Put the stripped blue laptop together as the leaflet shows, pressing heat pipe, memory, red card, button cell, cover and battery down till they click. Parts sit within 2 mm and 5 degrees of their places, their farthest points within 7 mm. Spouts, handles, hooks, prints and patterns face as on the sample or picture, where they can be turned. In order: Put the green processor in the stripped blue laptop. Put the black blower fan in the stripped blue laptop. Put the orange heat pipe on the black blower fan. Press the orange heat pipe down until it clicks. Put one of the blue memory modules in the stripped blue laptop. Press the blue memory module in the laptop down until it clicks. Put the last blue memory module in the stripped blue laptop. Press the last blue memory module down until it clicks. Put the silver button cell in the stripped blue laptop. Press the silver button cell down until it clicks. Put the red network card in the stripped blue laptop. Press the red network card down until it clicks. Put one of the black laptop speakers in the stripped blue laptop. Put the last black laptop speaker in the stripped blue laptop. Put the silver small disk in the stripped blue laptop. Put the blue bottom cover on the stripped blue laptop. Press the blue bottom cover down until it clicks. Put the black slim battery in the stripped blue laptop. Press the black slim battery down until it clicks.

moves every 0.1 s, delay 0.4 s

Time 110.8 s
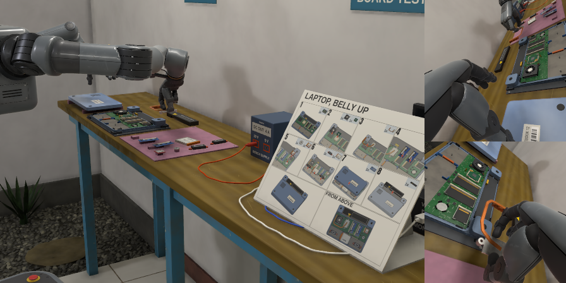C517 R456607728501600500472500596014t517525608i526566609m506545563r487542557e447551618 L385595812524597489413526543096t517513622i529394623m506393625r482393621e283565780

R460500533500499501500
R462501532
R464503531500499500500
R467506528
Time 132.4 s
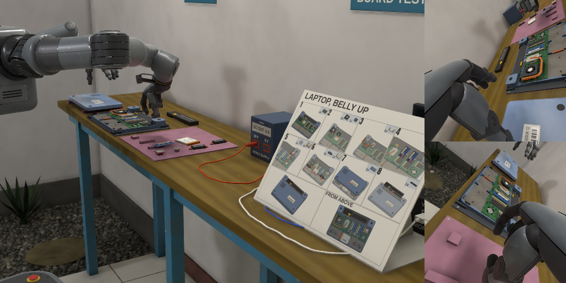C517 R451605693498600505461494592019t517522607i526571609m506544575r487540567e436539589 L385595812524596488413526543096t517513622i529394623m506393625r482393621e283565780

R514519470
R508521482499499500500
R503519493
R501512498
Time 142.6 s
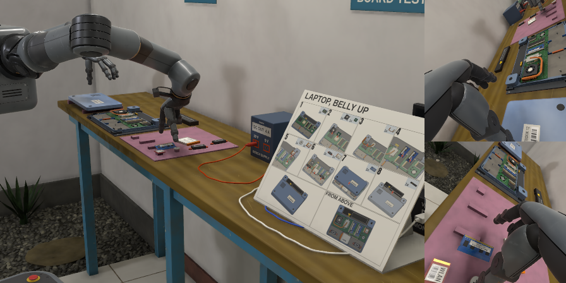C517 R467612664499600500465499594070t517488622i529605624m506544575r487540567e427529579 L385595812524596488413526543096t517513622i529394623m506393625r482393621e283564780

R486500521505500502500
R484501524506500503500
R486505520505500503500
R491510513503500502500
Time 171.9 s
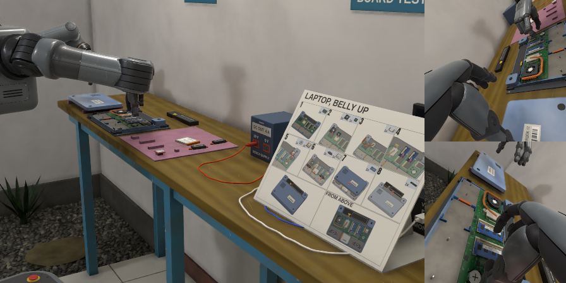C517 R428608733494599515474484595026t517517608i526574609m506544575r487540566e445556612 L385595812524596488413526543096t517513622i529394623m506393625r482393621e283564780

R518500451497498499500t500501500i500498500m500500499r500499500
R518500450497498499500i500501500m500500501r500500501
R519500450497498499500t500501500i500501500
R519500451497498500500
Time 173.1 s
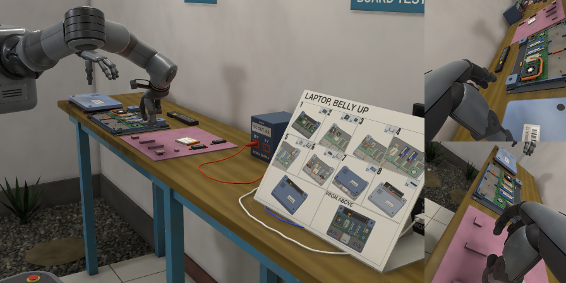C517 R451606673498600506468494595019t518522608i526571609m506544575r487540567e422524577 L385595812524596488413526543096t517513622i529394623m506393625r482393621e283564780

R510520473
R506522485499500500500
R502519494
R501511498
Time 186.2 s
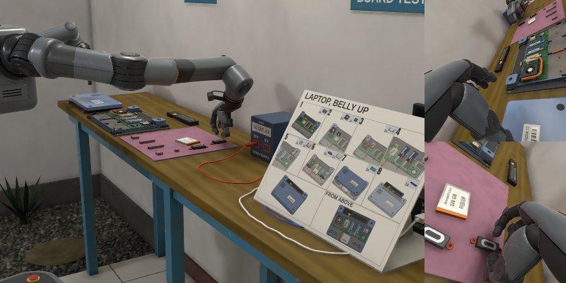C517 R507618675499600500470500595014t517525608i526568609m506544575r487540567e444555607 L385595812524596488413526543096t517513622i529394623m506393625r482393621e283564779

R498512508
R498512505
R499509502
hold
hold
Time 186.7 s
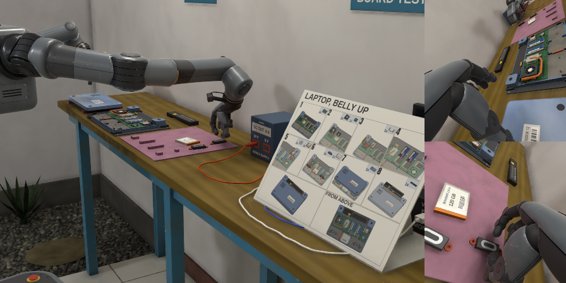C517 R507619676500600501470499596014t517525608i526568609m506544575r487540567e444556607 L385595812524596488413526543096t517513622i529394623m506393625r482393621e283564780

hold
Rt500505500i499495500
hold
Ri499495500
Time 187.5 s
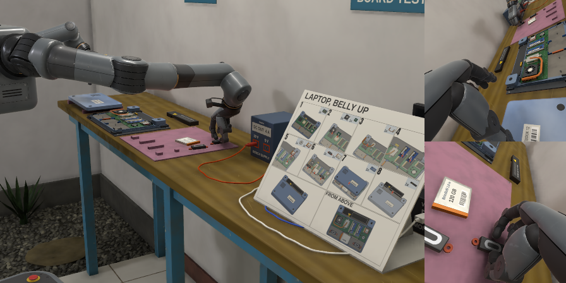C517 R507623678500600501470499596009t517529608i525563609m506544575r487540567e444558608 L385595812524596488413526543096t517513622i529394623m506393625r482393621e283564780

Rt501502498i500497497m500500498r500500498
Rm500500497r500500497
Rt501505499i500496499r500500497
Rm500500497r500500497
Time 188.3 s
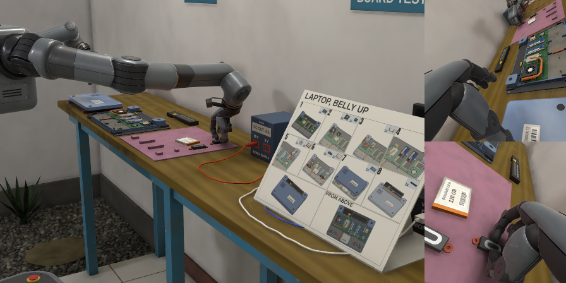C517 R507623678500600501470499596006t518529607i525559609m506544572r487540564e444558608 L385595812524596488413526543096t517513622i529394623m506393625r482393621e283564780

R499481501
R495476503500501499500
R489474508500504500500m500500497r500501498
R482477514501507500500
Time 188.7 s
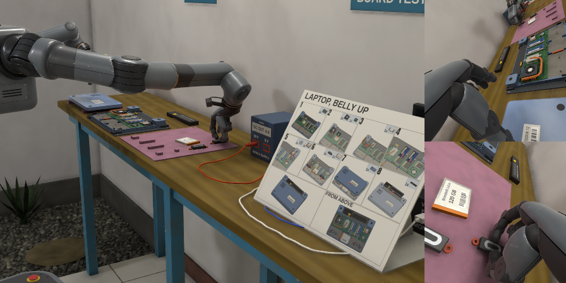C517 R507622677500600501470499596005t517529607i525559609m506544569r487540561e444557608 L385595812524597488413526543096t517513622i529394623m506393625r482393621e283564780

R474483519501510500500e494482480
R466489524500513501500t501507498m500501498r500501499
R461494528500515501500
R459499530501516500500
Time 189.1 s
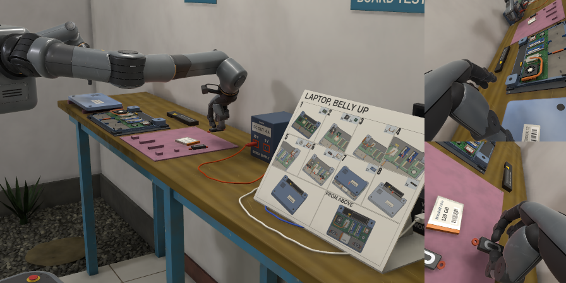C517 R502610681501600501476499597005t517529607i525559609m506544565r487541558e443552602 L385595812524596488413526543096t517513622i529394623m506393625r482393621e283564780

R458500530501516500500
R457500531501517501500
R457500531502517501500
R456501532502517500500
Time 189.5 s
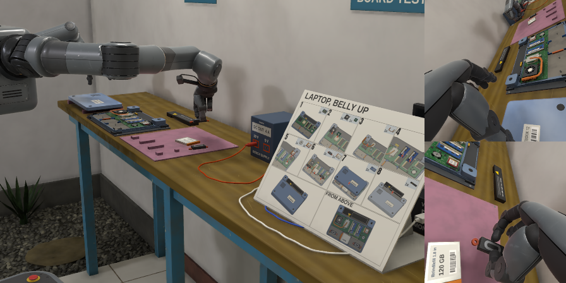C517 R489607691501600501495499600006t517529608i525559609m506545563r487542557e441546596 L385595812524596488413526543096t517513622i529394623m506393625r482393621e283565780

R457500531501516500500
R457500532501517500500
R458500532502517500500
R458499532502517500500
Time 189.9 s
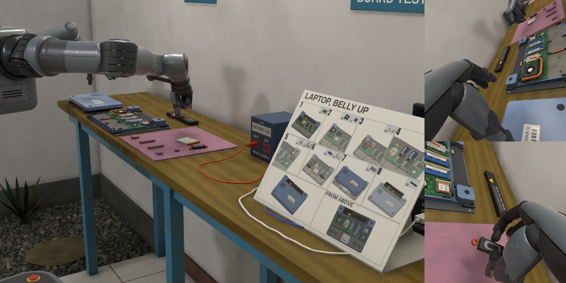C517 R470607705500600503519497598006t517529608i525559609m506545563r487542557e440545595 L385595812524597488413526543096t517513622i529394623m506393625r482393621e283565780

R458498531502517500500e506527538
R458499531502517499500e504525545
R458500531501517499500e501525552
R458500532501517500500e497523557
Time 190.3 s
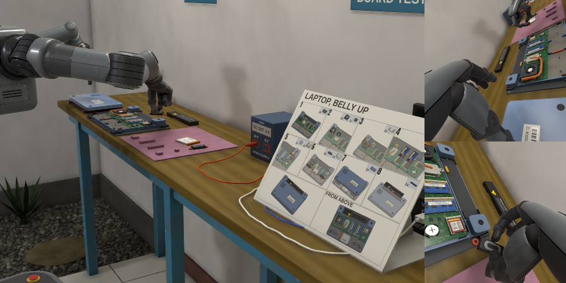C517 R449607722501600504546496589006t517529608i525559609m506545563r487542557e444557606 L385595812524597488413526543096t517513622i529394623m506393625r482393621e283565780

R458500531501516500500e492518559
R458500531501516499500e486515562
R458499531501516499500e480513562
R458499531501516499500e474510561
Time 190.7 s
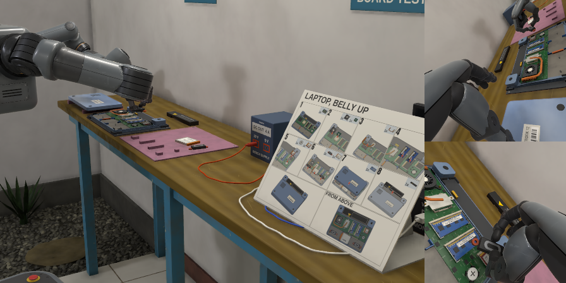C517 R432607734502600505564495576006t517529608i525559609m506545563r487542557e445565622 L385595812524597489413526543096t517513622i529394623m506393625r482393621e283564780

R458501531501516499500e469508557
R459503529501515500500e465506552
R463508526501513500500e465504543
R469514522501511499500e471497535
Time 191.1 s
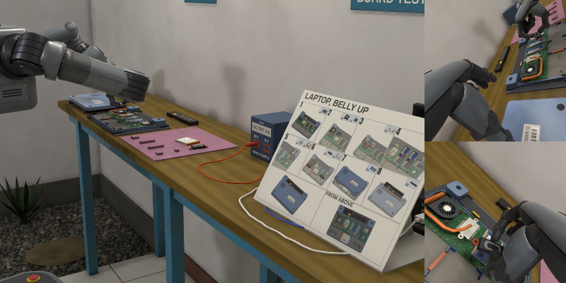C517 R414607748504600506581493558006t517529608i525559609m506545563r487542557e440573649 L385595812523597489413526543096t517513622i529394623m506393625r482393621e283564780

R477518516501508499500e480491525
R489519508501504500500e492490513
R497515502e499493505
Re501497501
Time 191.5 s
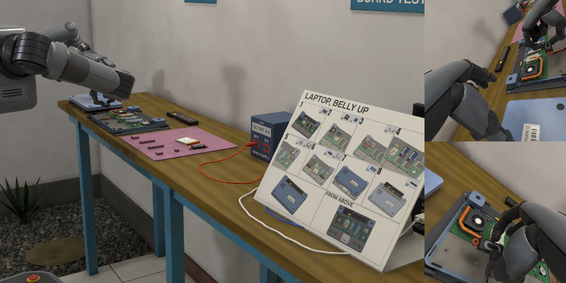C517 R397610761506600505592492539006t517529608i525559609m506545563r487542557e426575672 L385595812524597488413526543096t517513622i529394623m506393625r482393621e283564780

R500501499
hold
R500500500
R500500500499501500500
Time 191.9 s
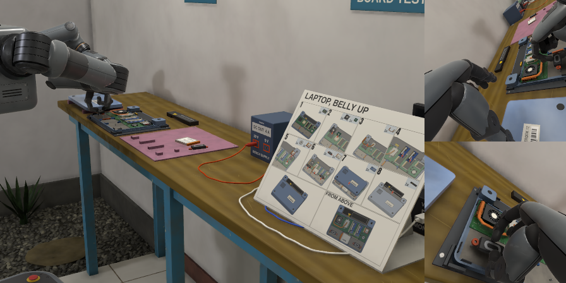C517 R393617764507600506594491533006t517529608i525559609m506545563r487542557e421571679 L385595812524597488413526543096t517513622i529394623m506393625r482393621e283564779

R500501500499502500500e499495504
R499501500499502500500e500492504
R499501500t502508496r500501500e500491504
R499501500499501500500e500493503
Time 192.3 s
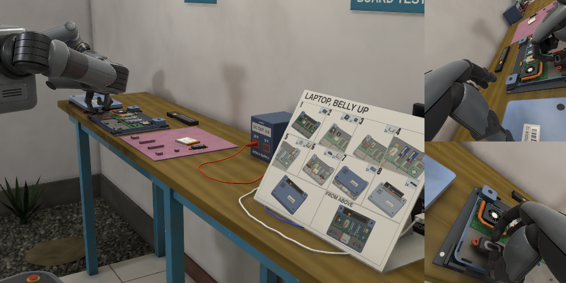C517 R393617764507600506594492533006t517529608i525559609m506545563r487542557e421571679 L385595812524596488413526543096t517513622i529394623m506393625r482393621e283564780

hold
hold
hold
R500501499500499499500
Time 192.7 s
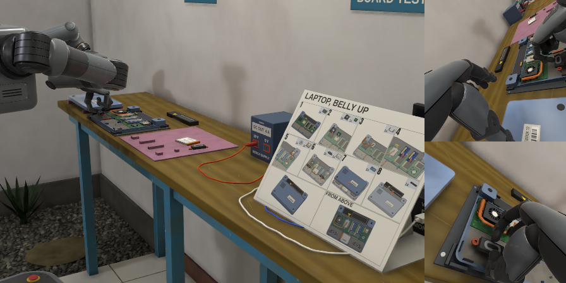C517 R392618764507600504595492531006t517529608i525559609m506545563r486543557e421569681 L385595812524596488413526543096t517513622i529394623m506393625r482393621e283564780

R500503499501497498500e503493500
R500505499e503490502
R500506499e501494502
Re500496502
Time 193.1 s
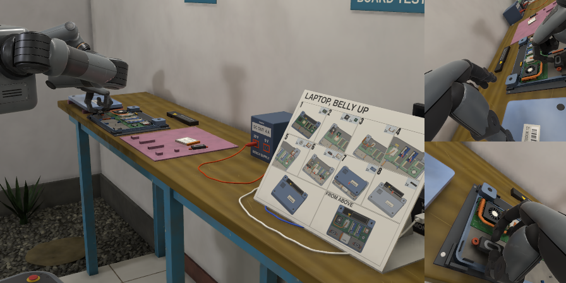C517 R392618764508600504595492531006t517530608i525559610m506545563r486543557e420568681 L385595812524596488413526543096t517513622i529394623m506393625r482393621e283564780

R500501500
hold
hold
Rt501503499i500496499
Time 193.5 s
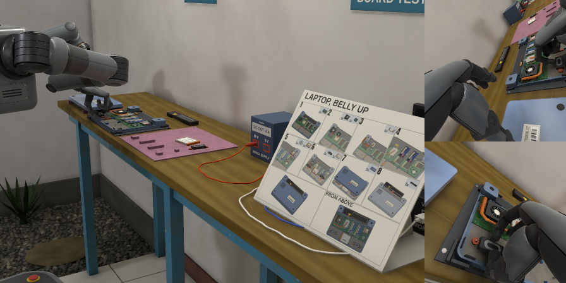C517 R392620764509599505594490533006t517530608i525559610m506545563r486543557e421565681 L385595812524596488413526543096t517513622i529394623m506393625r482393621e283564780

Rt500501500i500499500
Rt500499500i500501500
Rt500498500i500502500
Rt500497500i500503500
Rt500498500i500505500m500499502r500499502
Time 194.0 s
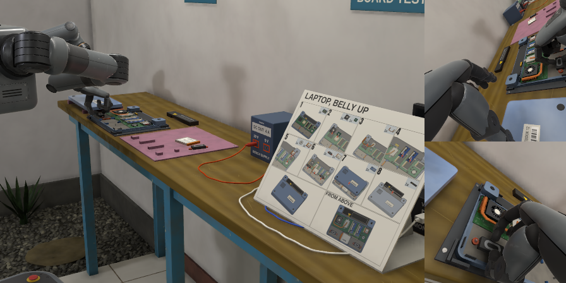C517 R392620764509600505594490533006t517530608i525559610m506545563r486543557e421565681 L385595812524596488413526543096t517513622i529394623m506393625r482393621e283564780

Rt500501500i500503499m500499506r500499505
Rm500498507r500499505
R500497500m500499507r500499505
R500493500m500500506r500499505e501493502
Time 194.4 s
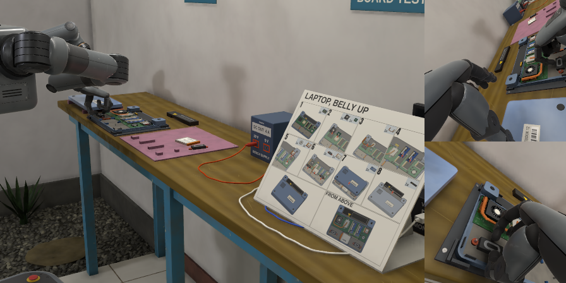C517 R392620764509600505594490533009t517528608i525561610m506545563r486543557e421565681 L385595812524596488413526543096t517513622i529394623m506393625r482393621e283564780

R501490500r500499504e503487502
R500488500r500499503e503485502
R499490499
R500496499m500500501
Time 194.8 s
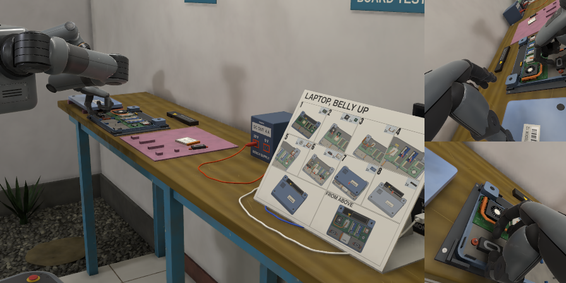C517 R392619764509600505594490533008t517529608i525563609m506543571r487541563e422563682 L385595812524596488413526543096t517513622i529394623m506393625r482393621e283564780

hold
hold
hold
R502492498500499500500t500496500i500504500
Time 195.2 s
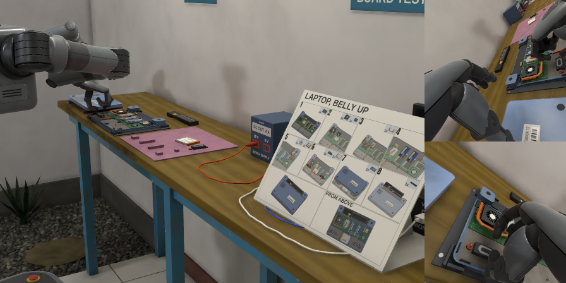C517 R392615764509600505594490533008t517529608i525563609m506544574r487540566e423559682 L385595812524596488413526543096t517513622i529394623m506393625r482393621e283564780

R506484494500498500500
R516483484500494500500
R526486473499490501500e533488468
R532491467499488501500e538486456
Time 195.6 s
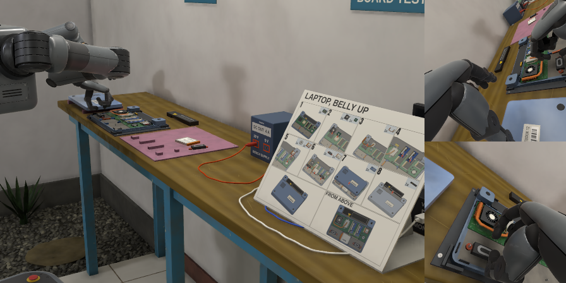C517 R393614763509600505594490533009t517529608i526564609m506544575r487540566e423559682 L385595812524596488413526543096t517513622i529394623m506393625r482393621e283564780

R535495464499487501500
R535498463499486501500
R536500462499485501500
R536501462499486501500e520486435
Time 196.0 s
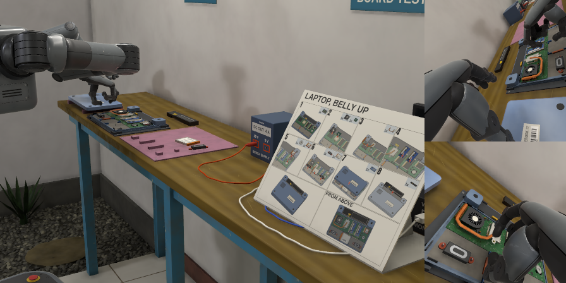C517 R403608753507600506588491546014t517525608i526567609m506544575r487540566e436554668 L385595812524596488413526543096t517513622i529394623m506393625r482393621e283564780

R536501462499486501500e513482435
R536500463499486501500
R536500463499486501500
R537500463499486501500
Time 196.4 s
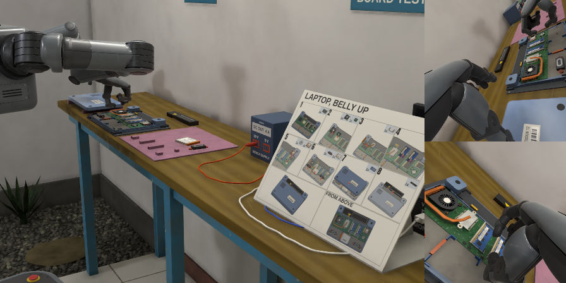C517 R416607739505600506578492562014t517525608i526567609m506544575r487540566e445551648 L385595812524596488413526543096t517513622i529394623m506393625r482393621e283564780

R537500463498486501500
R536500463498486501500
R537500463499485501500e479475455
R537500463499485501500
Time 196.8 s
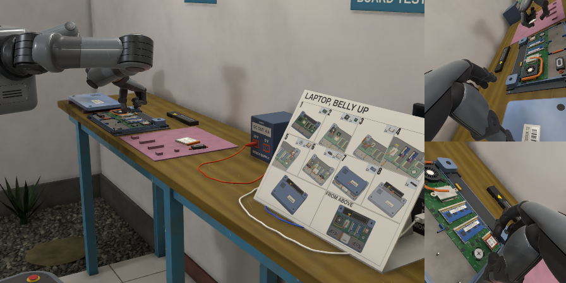C517 R434608720502600506560494579014t517525608i526567609m506544575r487540566e446542612 L385595812524596488413526543096t517513622i529394623m506393625r482393621e283565780

R536500463499486501500
R536501463499486501500
R537501463498485500500
R536501463498485500500
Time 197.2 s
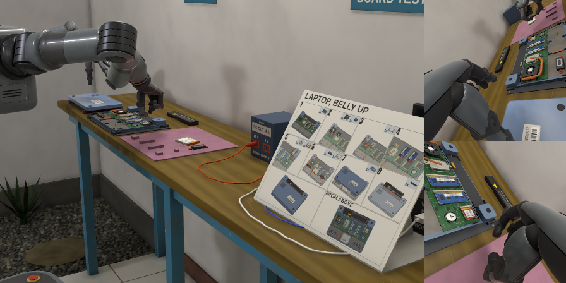C517 R450607703500600504541496591014t517525608i526567609m506544575r487540566e437532592 L385595812524596488413526543096t517513622i529394623m506393625r482393621e283564780

R535501463498485501500
R535500463499485501500
R534500464499485501500
R532502466499485500500
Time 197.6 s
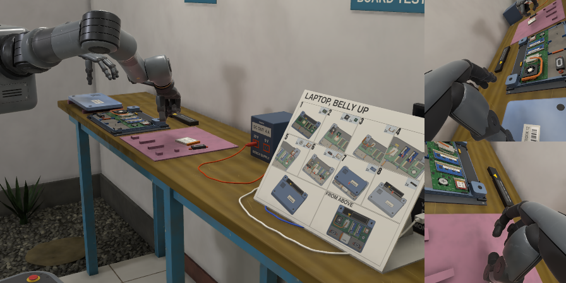C517 R466608686500600503521498598014t517525608i526567609m506544575r487540566e430527584 L385595812524596488413526543096t517513622i529394623m506393625r482393621e283564780

R530505469499486500500
R526513473499488500500
R521518479499491500500
R513520486499495500500
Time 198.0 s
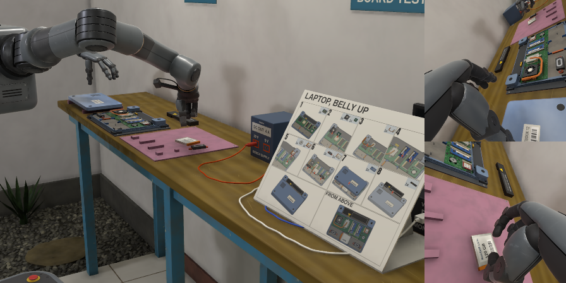C517 R481608670499600501500499600014t517525608i526567609m506544575r487540566e430527584 L385595812524596488413526543096t517513622i529394623m506393625r482393621e283564779

R505518494500497500500
R501511498
hold
hold
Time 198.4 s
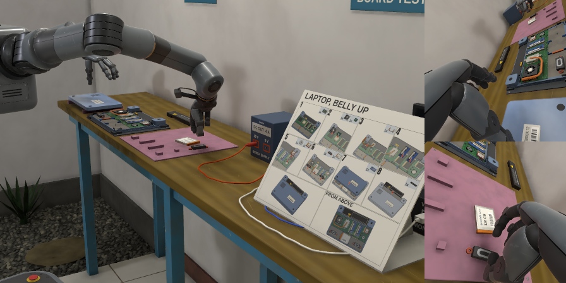C517 R490615660499600500486500599014t517525608i526567609m506544575r487540566e434530587 L385595812524597489413526543096t517513622i529394623m506393625r482393621e283564779

hold
R500505505500501498500e501497503
R500510508501501497500
R499511506
R499510502
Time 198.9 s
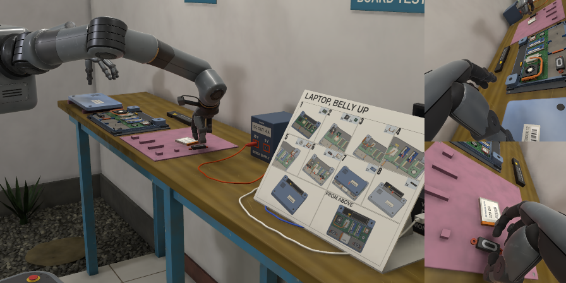C517 R491618660499600500485500599014t517525608i526567609m506544575r487540566e434532588 L385595812524596488413526543096t517513622i529394623m506393625r482393621e283564779

R500506500
R500502500
hold
hold
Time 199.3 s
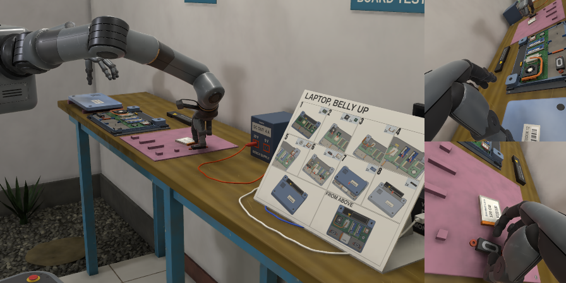C517 R491621662502600501486499599014t517525608i526567609m506544575r487540566e435532590 L385595812524596488413526543096t517513622i529394623m506393625r482393621e283564780

Rt500503500i500497500
Rt500505500i500495500
Ri500495500
Ri500495500
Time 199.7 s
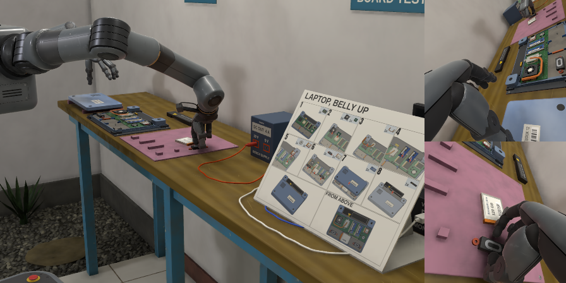C517 R491623662502600501486499599014t517525608i526567609m506544575r487540566e436532590 L385595812524596488413526543096t517513622i529394623m506393625r482393621e283564780

Ri500495500
Rt500501500i500495500
Rt500498499i500499499
Rt501501499i500498498m500500498r500500499
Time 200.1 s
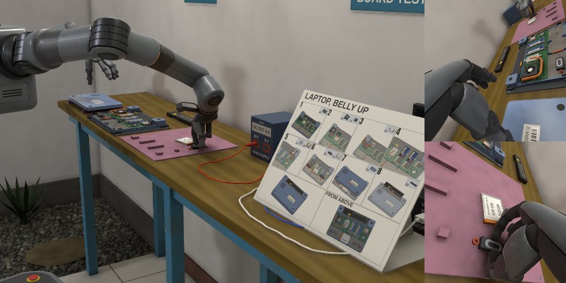C517 R491623662502600501486499599007t517530608i525562609m506544575r487540566e436532590 L385595812524596488413526543096t517513622i529394623m506393625r482393621e283564780

Rt501502498m500500497r500500497
Rt501504499i500497499
Rt500504499m500500497r500500497
Rt500504499i500495498m500500497r500500497
